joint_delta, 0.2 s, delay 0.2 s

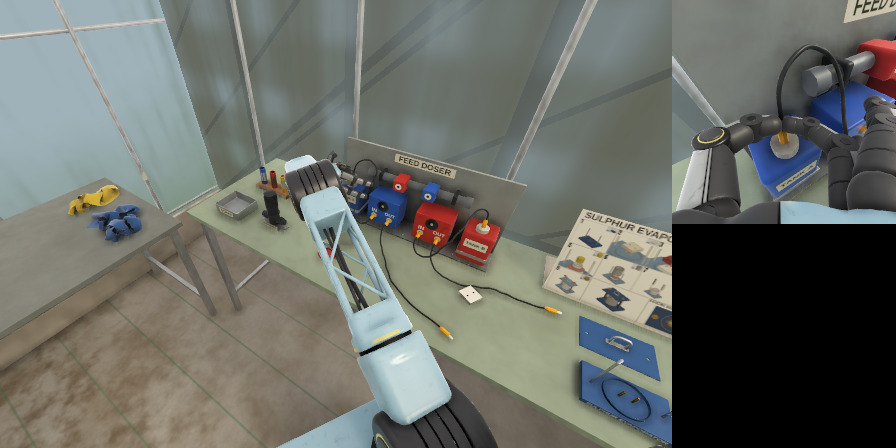R joints -1 68 -12 54 110 -68 36, 980 -325 1054, 11 -95 -29, -99 -7 -15, 0, tips 0 -15 158, 30 109 169, 0 6 161, -30 110 168. Torso joints 544. Base. Head -23 41. Camera 17 171 1704, 70 -30 -65, -39 -92 0

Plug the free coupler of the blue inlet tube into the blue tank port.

R501497502500502498493501t500515491i500497501m500476483r500496502 B500500500
